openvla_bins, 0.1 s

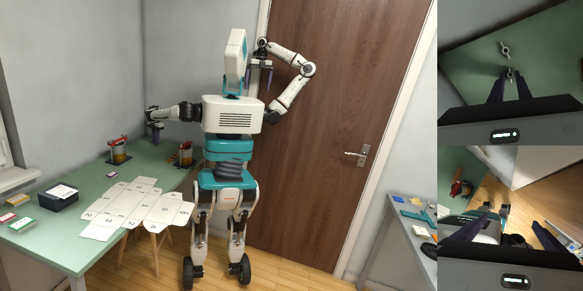R 236 -356 1519, -9 92 38, 98 2 19, 128. L -488 -25 1912, -9 92 37, 84 27 -47, 28. Base. Camera 1566, 9 -92 -38

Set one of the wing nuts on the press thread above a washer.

128 128 128 128 128 128 255 128 131 129 128 128 128 56 128 128 128
